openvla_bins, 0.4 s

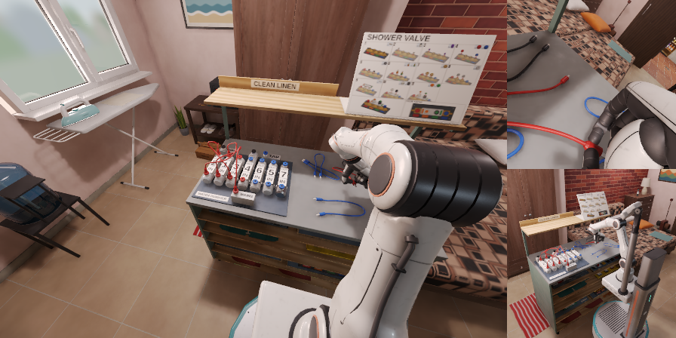R 467 71 797, 2 72 70, 100 2 -4, 0, tips 24 52 153, 26 80 155, 9 64 90, -14 60 80, -31 59 72. Base. Head 14 43. Camera 1541, 0 -73 -69

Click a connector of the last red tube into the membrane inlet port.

92 132 145 127 166 165 0 128 128 128 128 128 128 128 128 128 128 128 128 128 128 128 128 128 128 128 128
